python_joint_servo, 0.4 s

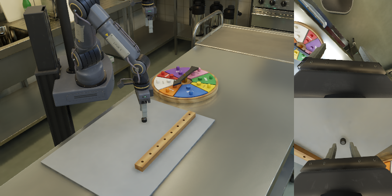R joints 66 15 21 115 -31 40 -26, 278 -470 906, -1 0 -100, -3 100 0, 43. L joints -28 19 -5 100 -18 70 30, 413 113 1078, 0 0 -100, 0 100 0, 110. Torso joints 538. Base. Camera 147 -1597 1666, 11 85 -52, 98 -17 -6
right.servo_j([1.152, 0.257, 0.371, 2.015, -0.534, 0.702, -0.449])
right.gripper.move(0.043)
left.servo_j([-0.491, 0.335, -0.094, 1.737, -0.310, 1.228, 0.528])
left.gripper.move(0.110)
torso.move(0.538)
base.move(0.000, 0.000, 0.000)

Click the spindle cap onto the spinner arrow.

right.servo_j([1.146, 0.302, 0.348, 2.025, -0.572, 0.645, -0.422])
